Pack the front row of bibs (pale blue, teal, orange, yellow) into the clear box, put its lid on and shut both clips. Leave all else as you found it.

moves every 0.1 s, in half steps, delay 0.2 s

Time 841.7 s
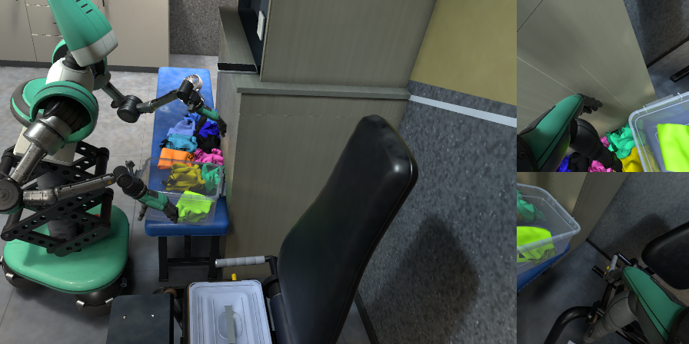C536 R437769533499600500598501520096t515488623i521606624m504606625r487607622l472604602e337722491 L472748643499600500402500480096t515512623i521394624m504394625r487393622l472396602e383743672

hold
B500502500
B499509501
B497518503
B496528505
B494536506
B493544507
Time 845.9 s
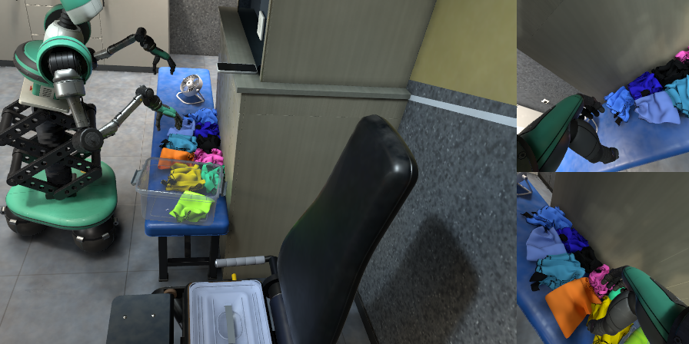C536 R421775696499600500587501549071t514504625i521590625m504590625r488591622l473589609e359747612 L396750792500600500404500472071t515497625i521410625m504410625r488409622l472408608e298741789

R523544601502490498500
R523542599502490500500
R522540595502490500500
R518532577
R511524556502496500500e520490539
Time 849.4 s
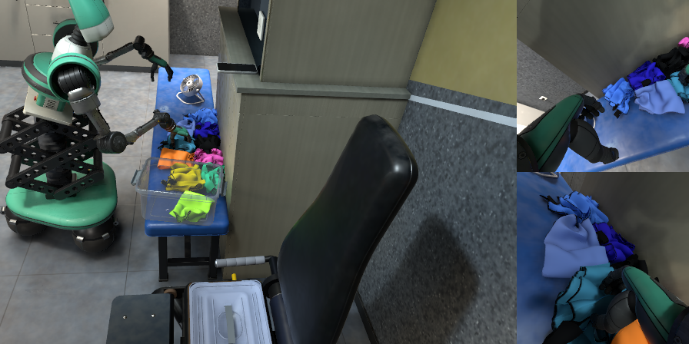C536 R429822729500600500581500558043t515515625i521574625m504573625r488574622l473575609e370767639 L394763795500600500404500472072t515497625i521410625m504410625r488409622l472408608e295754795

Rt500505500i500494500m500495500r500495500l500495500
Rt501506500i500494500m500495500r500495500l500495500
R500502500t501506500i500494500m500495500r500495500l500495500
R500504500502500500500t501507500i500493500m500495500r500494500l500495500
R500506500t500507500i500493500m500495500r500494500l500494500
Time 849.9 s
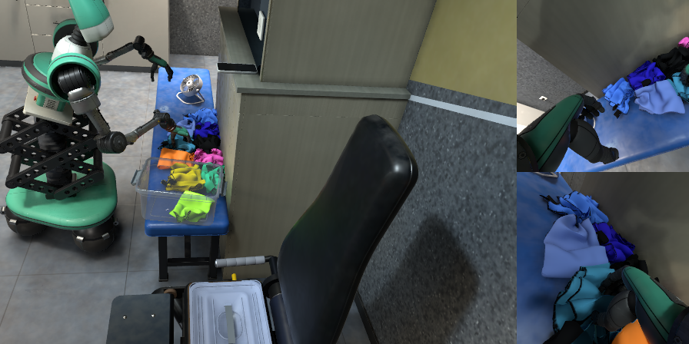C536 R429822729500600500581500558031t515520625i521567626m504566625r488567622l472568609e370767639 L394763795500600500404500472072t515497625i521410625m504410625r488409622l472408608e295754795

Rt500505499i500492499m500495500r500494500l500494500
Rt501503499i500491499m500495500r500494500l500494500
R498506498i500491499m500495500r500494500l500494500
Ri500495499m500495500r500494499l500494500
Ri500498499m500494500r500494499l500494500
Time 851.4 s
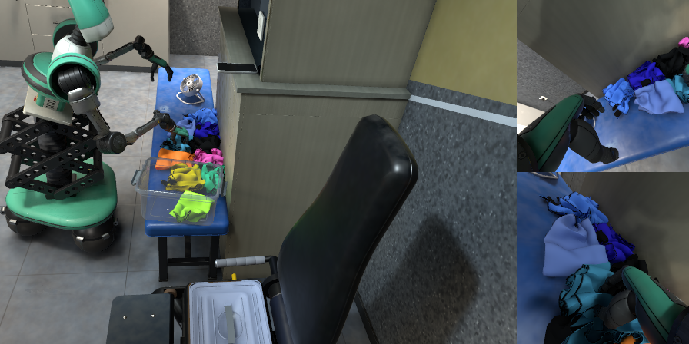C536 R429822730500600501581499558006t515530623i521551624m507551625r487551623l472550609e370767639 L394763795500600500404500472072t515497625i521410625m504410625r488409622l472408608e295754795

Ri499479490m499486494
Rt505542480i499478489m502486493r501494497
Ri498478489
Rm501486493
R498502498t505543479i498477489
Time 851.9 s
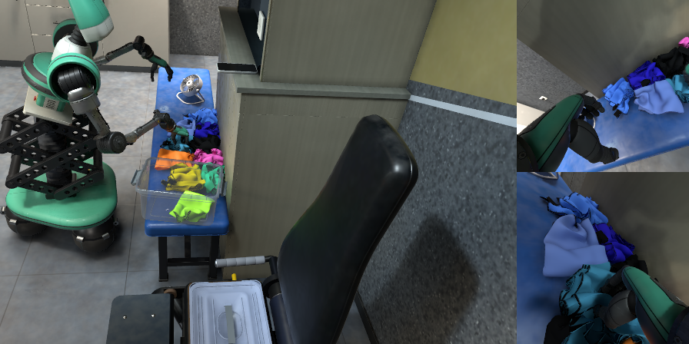C536 R429822730500600501581499558005t515530624i521550625m505549626r487548622l473549609e370767639 L394763795500600500404500472072t515497625i521410625m504410625r488409622l472408608e295754795

R498480498t505544479
R500450498500500500500i497476488
R502416498
R500396496t504544478i497474487
R500388490e524486491
R501386486e528484493
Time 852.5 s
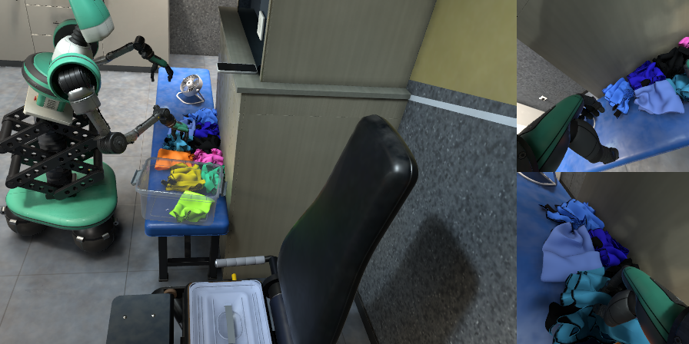C536 R429810729500600501581499558004t516530624i521550626m504549626r488547621l473549609e371766638 L394763795500600500404500472072t515497625i521410625m504410625r488409622l472408608e295754795

R503388480500504500500t505545477e526484497
R503390474500508500500e526486501
R503392468500510502500
R504392464500512502500
R504394460498512500500
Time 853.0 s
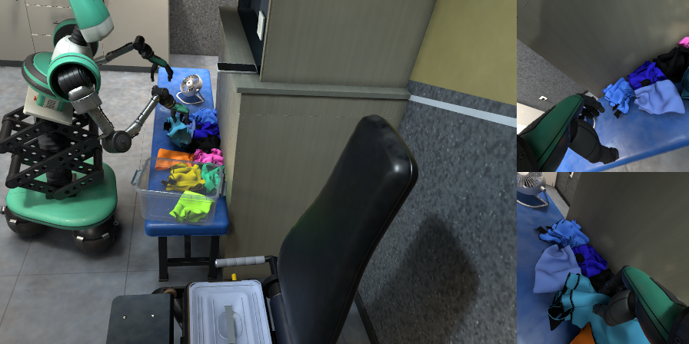C536 R429781724501600501583499555004t516530625i521550625m504549626r488547621l473549609e378762636 L394764795500600500404500472072t515497625i521410625m504410625r488409622l472408608e295754795

R504394458498512500500
R506396456500512502500
R506396454500512502500
R504396454498512500500
R504396454498514500500e548454510
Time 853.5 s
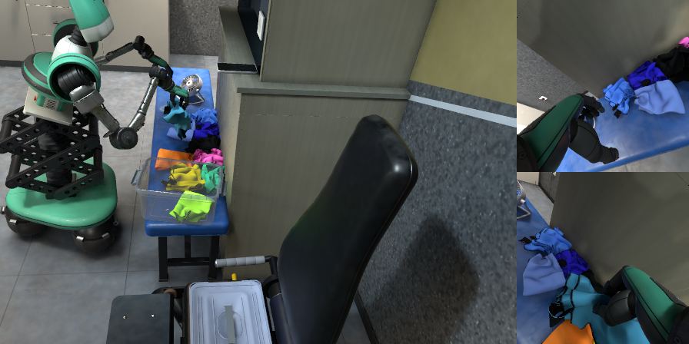C536 R430754713500600501589499546004t516530625i521550625m504549626r488547621l473549609e386757639 L394763795500600500404500472072t515497625i521410625m504410625r488409622l472408608e295754795

R506398452500512500500e572420465
R508402446500512500500e584384418
R507408434498514502500e570374401
R509414426500514502500e542384406
R508422418500514502500e516406413
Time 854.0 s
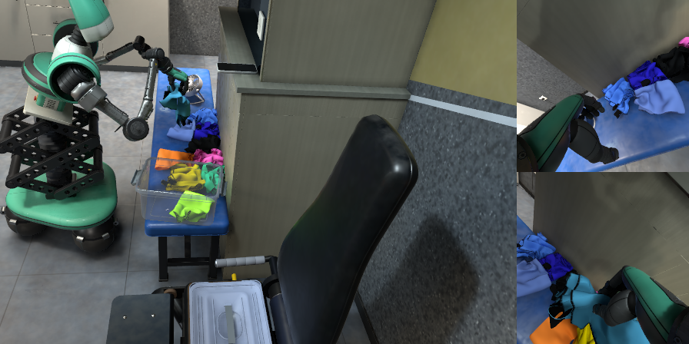C536 R432728700501600501593499536004t516530625i521550625m504549626r488547621l473549609e402735627 L394764795500600500404500472072t515497625i521410625m504410625r488409622l472408608e295753795

R510434411500514502500e498424416
R512444403500514500500e480430407
R511456399500514500500e463432396
R511466393500514500500e443432388
R513478391500512502500e425438391
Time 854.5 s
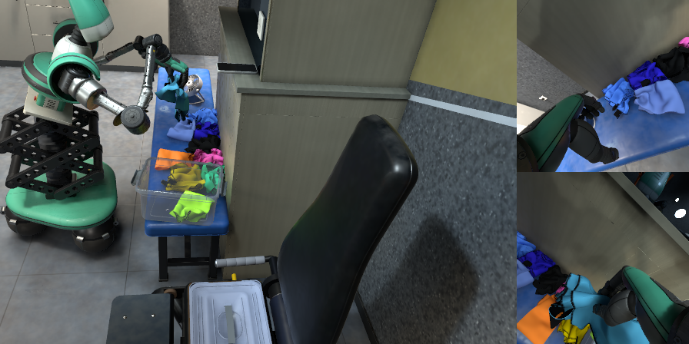C536 R435711678501600501597499523004t516530625i521550625m504549626r488547621l473549609e400714603 L394764795500600500404500472072t515497625i521410625m504410625r488409622l472408608e295754795

R513486389500512502500e416452406
R513490389498512500500e412464420
R513494389498512500500
R513496389498512500500
R513496387500514500500
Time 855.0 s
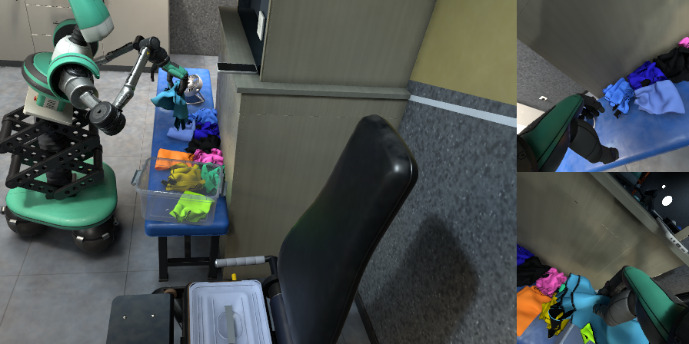C536 R438706649500600500599500512004t516530625i521550625m504549626r488547621l473549609e379702579 L394763795500600500404500472072t515497625i521410625m504410625r488409622l472408608e295753795

R511494387500514500500
R511492389500512500500
R511494395498510500500e427464485
R510496413498510500500
R507498438500508500500
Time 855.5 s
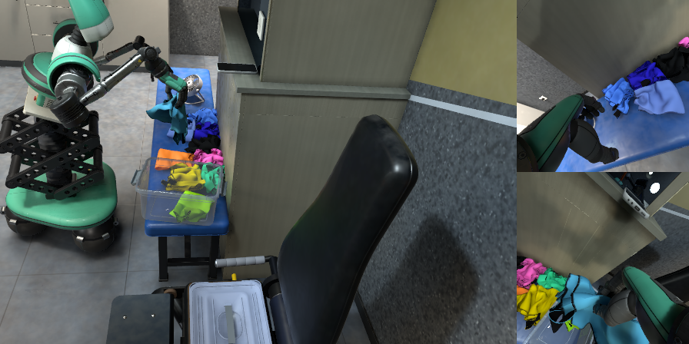C536 R441705620500600501600500501004t516530625i521549625m504549626r488547621l473549609e354689570 L394763795500600500404500472072t515497625i521410625m504410625r488409622l472408608e295753795

R505500468
R502498490
hold
hold
hold
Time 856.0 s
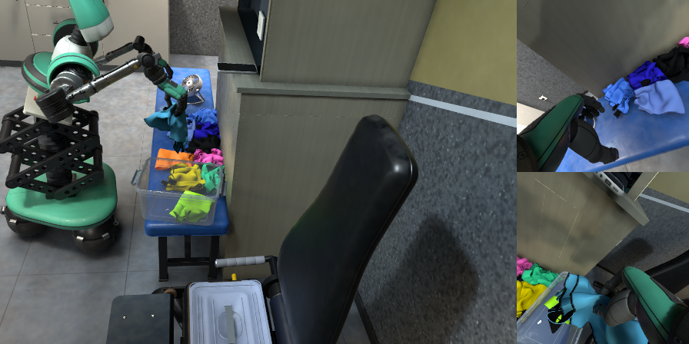C536 R443705609500600501600500497004t516530625i521549625m504549626r488547621l473549609e350687569 L394763795500600500404500472072t515497625i521410625m504410625r488409622l472408608e295753795

hold
hold
hold
hold
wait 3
R500502498
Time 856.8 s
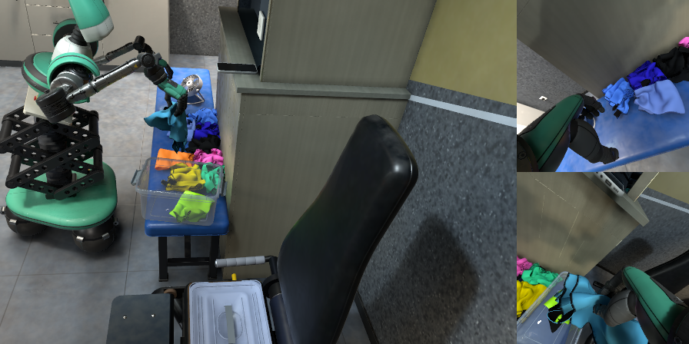C536 R443705610500600501600500497004t516530625i521549625m504549626r488547621l473549609e350687569 L394763795500600500404500472072t515497625i521410625m504410625r488409622l472408608e295753795

R498520500
R498542500
R498572502
R498592502
R498604502
R496606502
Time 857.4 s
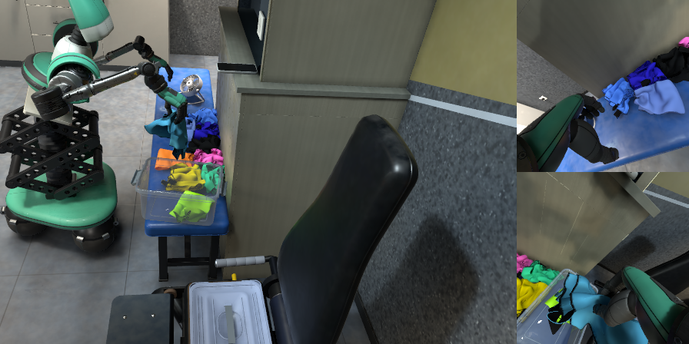C536 R443719610500600500600500497004t516530625i521549625m504549626r488547621l473549609e345685569 L394763795500600500404500472072t515497625i521410625m504410625r488409622l472408608e295753795

R496608502
R498606502
R498606502e512508499
R496606502e518514499
R496608502
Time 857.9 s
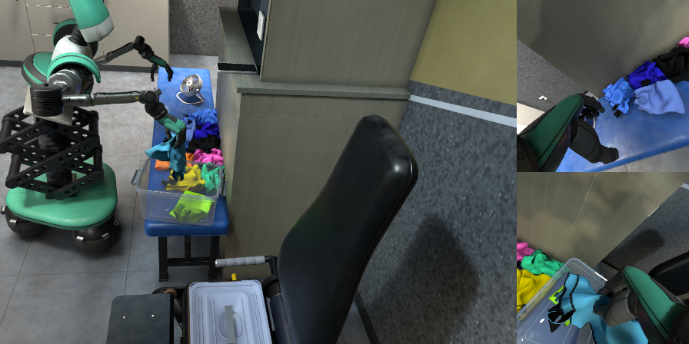C536 R442747610500600500600500497004t516530625i521549625m504549626r488547621l473549609e344684569 L394763795500600500404500472072t515497625i521410625m504410625r488409622l472408608e295753795

R494606502
R494606502
R494606500
R494606500
R492606500
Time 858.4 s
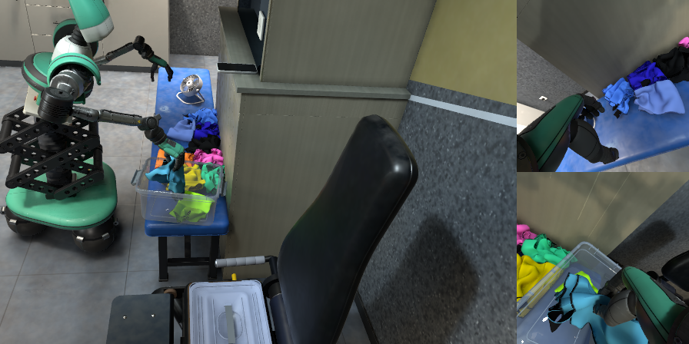C536 R441775610500600500600500497004t516530625i521549625m504549626r488547621l473549609e352689569 L394763795500600500404500472072t515497625i521410625m504410625r488409622l472408608e295753795

R492606500
R492602500
R492584500
R494560500
R496532498
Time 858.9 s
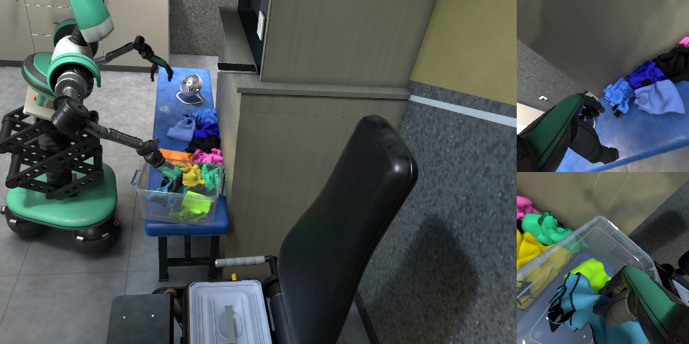C536 R439801611500600500600500497004t516530625i521549625m504549626r488547621l473549609e361699571 L394763795500600500404500472072t515497625i521410625m504410625r488409622l472408608e295754795

hold
hold
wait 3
R502498500
hold
hold
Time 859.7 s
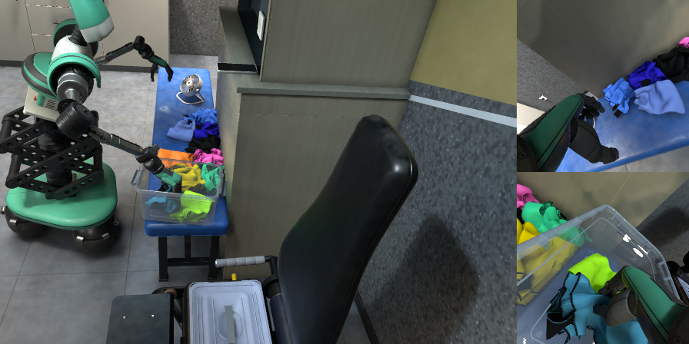C536 R438805610500600500600500497004t516530625i521549625m504549626r488547621l473549609e363701571 L394763795500600500404500472072t515497625i521410625m504410625r488409622l472408608e295753795

R500498500
hold
Rt505544479r501497498l500501500
R500492500t502531488i499490495m500500497r499507501l496510503
R500484500t500500499i500518502m500525502r499528503l498521504
R500478500t499475500i500538501m500534500r499538501l499535500
R498474500t499467500i499536499m501534498r501530499l501529497
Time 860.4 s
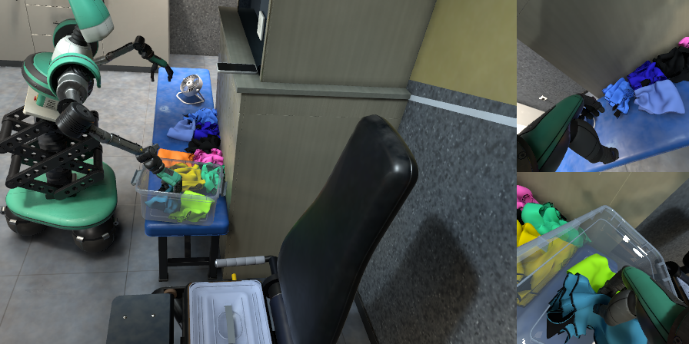C536 R439804610500600500600500497008t516534624i523555627m503557627r487558623l469560612e362701571 L394763795500600500404500472072t515497625i521410625m504410625r488409622l472408608e295754795

R500454500i498524497m501520498r501514498l501517497
R500432498t500490499i499508498r501508498l502509497
R500408498t500499500l502505498e460460492
R498396500r500503500e452460492
R500388500i500499500
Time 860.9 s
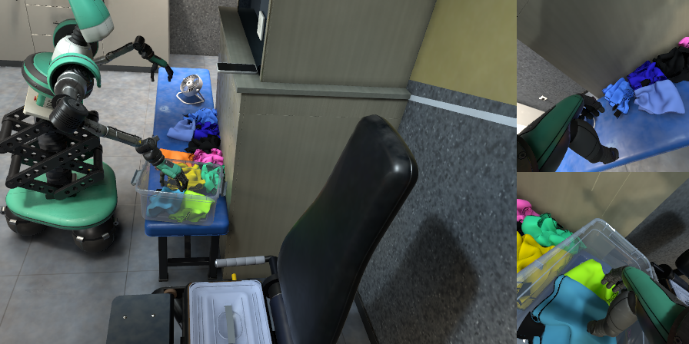C536 R439790610500600500600500496073t515502624i521591625m504590626r488590621l472589609e356694570 L394763795500600500404500472072t515497625i521410625m504410625r488409622l472408608e295753795

R498390504
R497396522500498500500
R492410544500496500500
R487442573500490500500
R484474595500486500500
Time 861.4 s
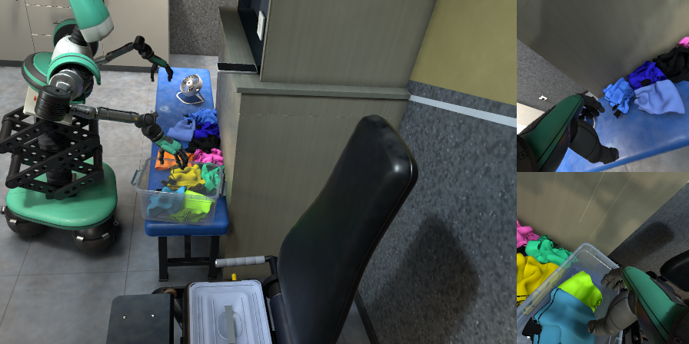C536 R438762615501600500600499498072t515503625i521590625m504590626r488591622l473589609e347685569 L394763795500600500404500472072t515497625i521410625m504410625r488409622l472408608e295753795

R483498607500484500500
R483506609500486500500
R481510609500486500500
R481512611500486500500
R483518609502486500500
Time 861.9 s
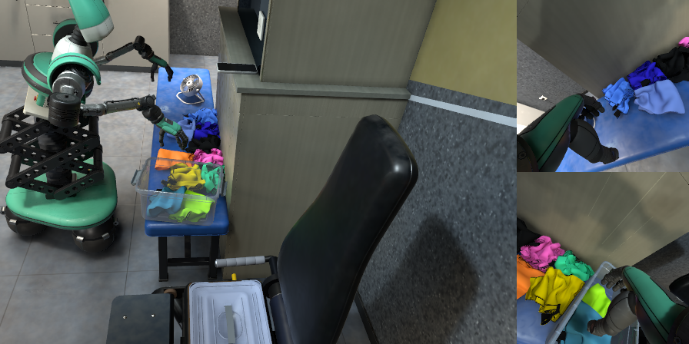C536 R433760641501600499599500510072t515503625i521590625m504590626r487591622l473589609e360694570 L394763795500600500404500472072t515497625i521410625m504410625r488409622l472408608e295753795

R483526607502486502500
R482540599500486502500
R484554593500484500500e566568549
R486568585502484498500
R487576575502486498500
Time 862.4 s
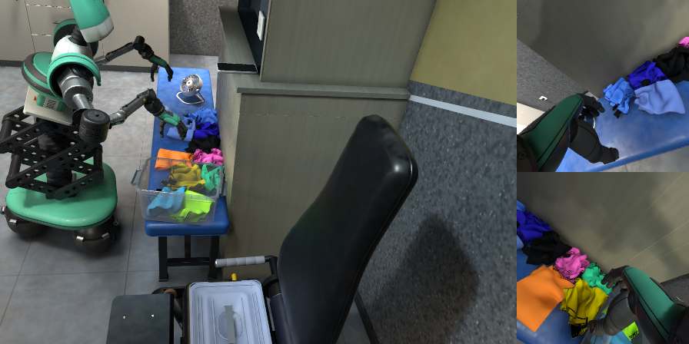C536 R429769668500600499597501523072t515503625i521590625m504590626r487591622l473589609e379713581 L394763795500600500404500472072t515497625i521410625m504410625r488409622l472408608e295753795

R487584569500486500500
R489588567500486500500
R489588565500486500500
R489584563502488500500
R490568550502490500500
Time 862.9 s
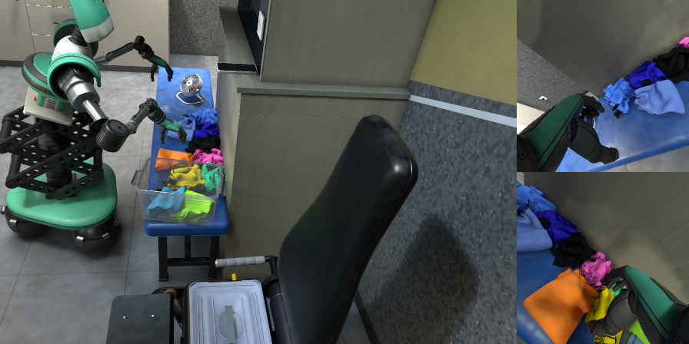C536 R426791687500600499593500536072t515503625i521590625m504590626r487591622l473589609e388730594 L394763795500600500404500472072t515497625i521410625m504410625r488409622l472408608e295754795

R494548536500492500500e507526532
R497526518e505510516
Re502502504
hold
hold
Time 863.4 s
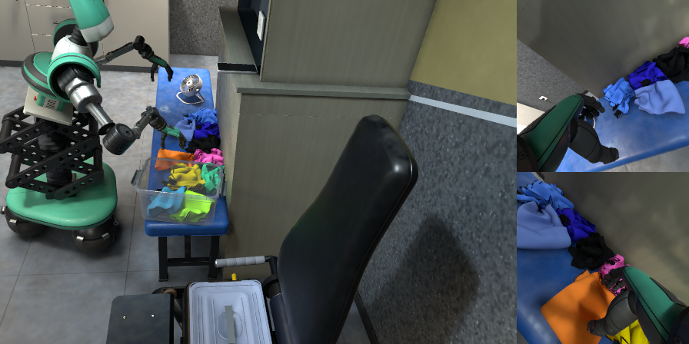C536 R424802695500600499591501541072t515503625i521590625m504590626r488591622l473589609e389737601 L394763795500600500404500472072t515497625i521410625m504410625r488409622l472408608e295753795

R500522500t500502500i500497500m500497500r500498500l499500500
R500550500t500504500i500494500m500495500r500496500l499497500
R500570500t500504500r500496500l499498500
R500570500t500504500i500494500m500495500r500496500l499500499
R500562500t500504500i500495500m500495500r500495500l499503498
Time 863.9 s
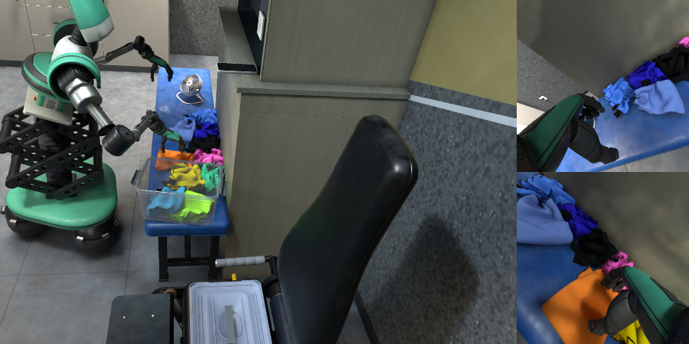C536 R425811695500600499591501541064t515506625i521585625m504586626r488587622l473583611e388740603 L394763795500600500404500472072t515497625i521410625m504410625r488409622l472408608e295754795

R500546500t500504500i500495500m500495500r500495500l499503498e497512512
R500526500t500504500i500495500m500495500r500495500l499508498
Rt500504500i500495500m500495500r500495500
Rt500504500i500495500m500494500r500495500
Rt500504500i500495500m500494500r500495500
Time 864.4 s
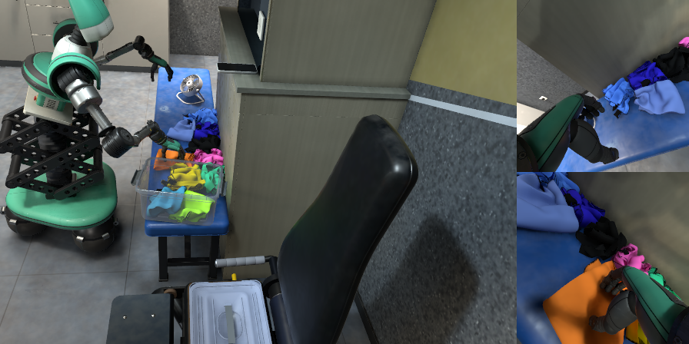C536 R425821695500600499591500541051t515512625i521577625m504579626r488580622l472588610e387743605 L394763795500600500404500472072t515497625i521410625m504410625r488409622l472408608e295753795

Rt500504500i500495500m500494500r500495500
Rt500505500i500495500m500494500r500494500
Ri500495500m500494500r500494500
Rt500504500i500495500m500494500r500494500
R498502500t500504500i500495500m500494500r500494500
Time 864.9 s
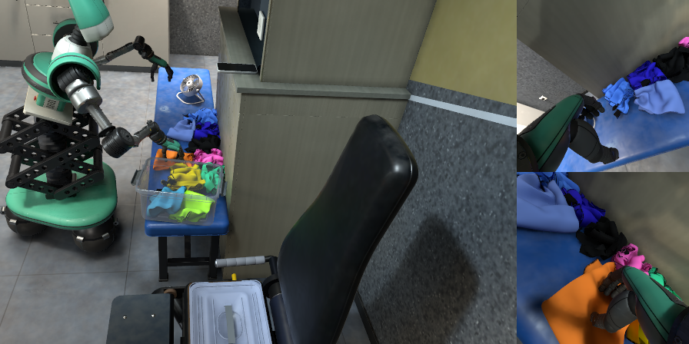C536 R425821695500600499591500541037t515518625i521570625m504570626r488571622l472590609e387743605 L394763795500600500404500472072t515497625i521410625m504410625r488409622l472408608e295753795

R498508500t500505500i500495500m500494500r500494500
R498510500t500505500i500495500m500494499r500494500
Rt500505500i500495500m500494500r500494500
Rt500506500i500494500m500494500r500494500
Rt500506500i500494500m500495500r500494500
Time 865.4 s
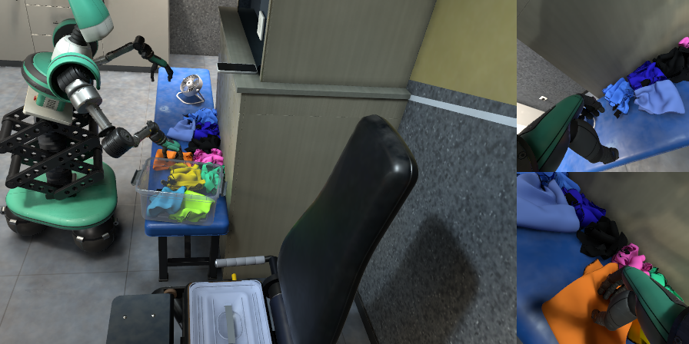C536 R425822695500600500591500541025t515522625i521563626m504561626r488562622l472590609e387744606 L394763795500600500404500472072t515497625i521410625m504410625r488409622l472408608e295753795

Rt501507500i500494500m500494500r500494500
Rt501507500i500494500m500494500r500494500
Rt501508499i500494499m500494499r500494499
Rt500509499i500494499m500494499r500494499
R500508498t500503499i500495499m500494499r500495500
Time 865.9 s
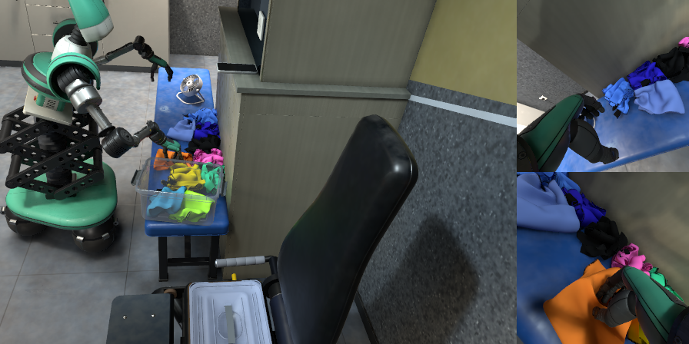C536 R424822695500600500591500541010t515528625i521554626m504552626r488552622l472590609e387744606 L394763795500600500404500472072t515497625i521410625m504410625r488409622l472408608e295753795

Ri500496499
Ri500496499r500498500
Rt501512497m500499499
Rt503528491i499490496m500495497l501499500
Rt505540482i498483491m501491495l501498501
Rt505540479i498481489m501489493
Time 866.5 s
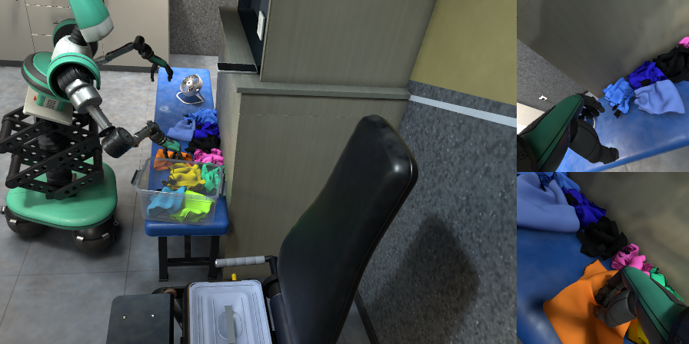C536 R425822695500600500591500541003t515530624i521548625m504548625r488547622l472590609e387744606 L394763795500600500404500472072t515497625i521410625m504410625r488409622l472408608e295753795

Rt505539479m500488493l500498501
hold
Ri498479489l500499500
R498506496500500500500t505538479l500501500
Ri498478489m502489494
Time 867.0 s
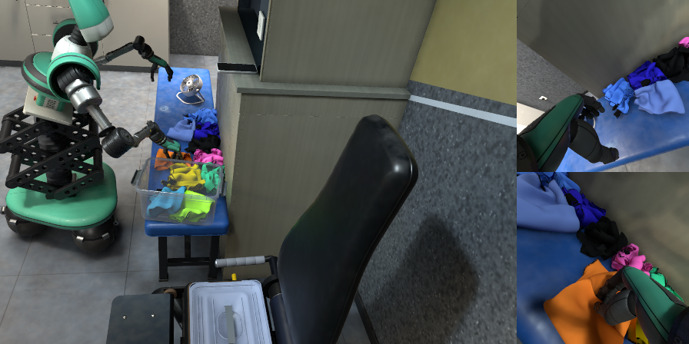C536 R425822695500600500591500541000t516535623i521549625m503547624r488547622l472587610e387744606 L394763795500600500404500472072t515497625i521410625m504410625r488409622l472408608e295753795

Rt505538480
Rm502488494
Rt505539479i498477488
hold
hold
Rt505540479i497476488
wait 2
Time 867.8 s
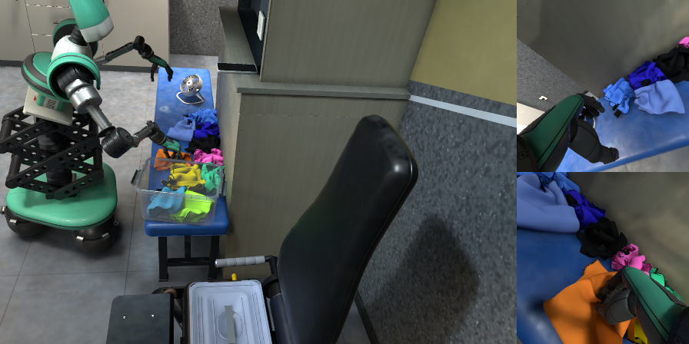C536 R425821695500600500591500541000t516536624i521549625m504547625r488547622l472588610e387744605 L394763795500600500404500472072t515497625i521410625m504410625r488409622l472408608e295753795

Rt504541477i496476487
hold
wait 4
R498478498
R500442500
R502406500
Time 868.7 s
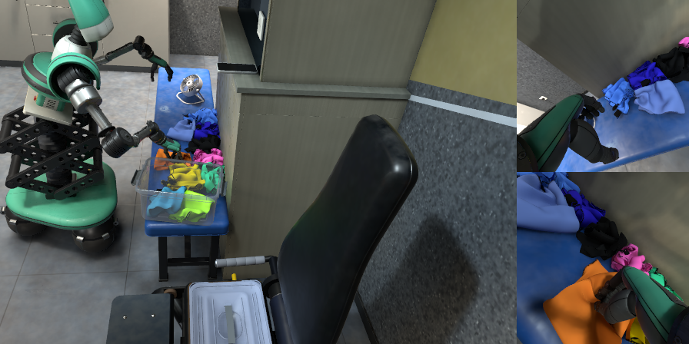C536 R425821695500600500591500541000t516536624i522549625m504547625r488547622l472588610e387743605 L394763795500600500404500472072t515497625i521410625m504410625r488409622l472408608e295753795

R502388496e517456475
R502384492e517450473
R503384488e513452475
R505382484500504500500e509454476
R505384480500508500500e509456478
